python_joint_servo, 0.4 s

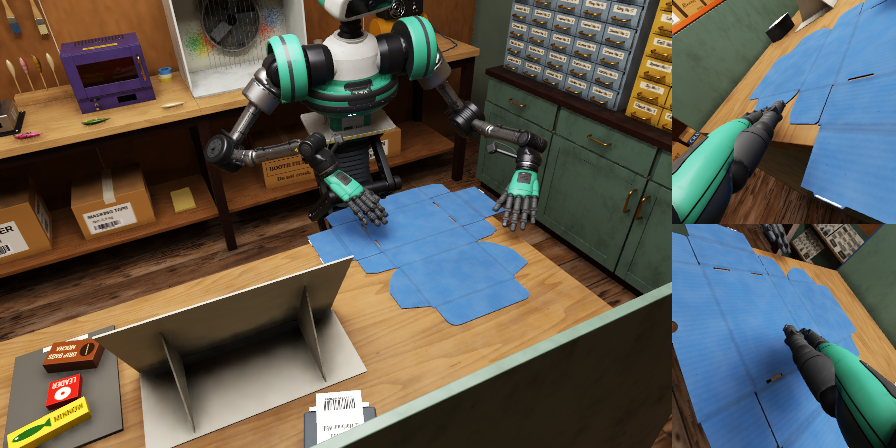R joints 14 47 -22 133 45 -73 7, 400 -136 837, -1 -1 -100, 77 64 -2, 30, tips 55 104 74, 27 144 96, 5 154 102, -17 145 98, -40 122 87. L joints 17 32 2 95 65 -66 -42, 539 281 796, 15 -14 -98, -74 64 -21, 29, tips 56 -104 74, 26 -142 100, 5 -153 102, -18 -145 97, -40 -121 88. Torso joints 230. Base. Camera 1434 -472 1584, -78 22 -58, 31 95 -6
right.servo_j([0.249, 0.825, -0.389, 2.318, 0.790, -1.279, 0.121])
right.gripper.move(0.030)
right.move_thumb(0.055, 0.104, 0.074)
right.move_index(0.027, 0.144, 0.096)
right.move_middle(0.005, 0.154, 0.102)
right.move_ring(-0.017, 0.145, 0.098)
right.move_little(-0.040, 0.122, 0.087)
left.servo_j([0.297, 0.567, 0.029, 1.661, 1.131, -1.157, -0.735])
left.gripper.move(0.029)
left.move_thumb(0.056, -0.104, 0.074)
left.move_index(0.026, -0.142, 0.100)
left.move_middle(0.005, -0.153, 0.102)
left.move_ring(-0.018, -0.145, 0.097)
left.move_little(-0.040, -0.121, 0.088)
torso.move(0.230)
base.move(0.000, 0.000, 0.000)

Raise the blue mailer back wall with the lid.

right.servo_j([0.128, 0.886, -0.428, 2.412, 0.881, -1.194, -0.097])
right.move_index(0.026, 0.143, 0.097)
right.move_middle(0.005, 0.153, 0.102)
right.move_little(-0.040, 0.123, 0.084)
left.servo_j([0.602, 0.504, 0.009, 1.072, 1.434, -1.240, -1.334])
left.gripper.move(0.028)
left.move_thumb(0.057, -0.104, 0.075)
left.move_index(0.027, -0.144, 0.096)
left.move_ring(-0.018, -0.145, 0.098)
left.move_little(-0.040, -0.123, 0.085)
